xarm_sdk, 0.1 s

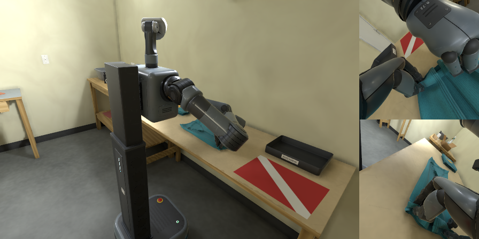R 417 -183 819, 0 0 -100, 3 100 0, 2, tips 16 28 122, 23 46 123, 6 48 124, -13 48 121. L 535 -202 820, 1 0 -100, 4 100 0, 1, tips 16 -37 124, 24 -55 125, 6 -54 125, -13 -48 121. Base. Camera -431 -855 1448, 56 73 -40, 79 -61 2
right.set_servo_cartesian([416.5, -183.4, 819.5, 179.9, 0.1, 178.1])
right.set_gripper_position(20)
right.move_thumb(16.2, 28.4, 122.5)
right.move_index(23.4, 45.7, 123.3)
right.move_middle(5.6, 48.5, 124.2)
right.move_ring(-12.6, 47.8, 121.1)
left.set_servo_cartesian([535.2, -201.5, 819.9, -180.0, 0.3, 177.7])
left.set_gripper_position(10)
left.move_thumb(15.6, -36.9, 123.8)
left.move_index(24.2, -54.8, 125.0)
left.move_middle(5.6, -54.2, 124.7)
left.move_ring(-12.7, -48.1, 121.3)
base.move(0.0, 0.0, 0.0)

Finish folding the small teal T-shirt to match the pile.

right.set_servo_cartesian([415.9, -183.0, 814.8, 179.4, -0.3, 178.1])
right.set_gripper_position(0)
right.move_thumb(21.2, 63.4, 108.5)
right.move_index(22.4, 27.7, 113.3)
right.move_middle(5.6, 36.5, 118.2)
right.move_ring(-13.1, 48.0, 121.0)
left.set_servo_cartesian([536.5, -200.4, 815.8, -180.2, 0.2, 177.7])
left.set_gripper_position(0)
left.move_thumb(22.0, -73.4, 105.1)
left.move_index(22.2, -34.2, 115.0)
left.move_middle(5.6, -42.2, 118.7)
left.move_ring(-13.1, -48.4, 121.1)
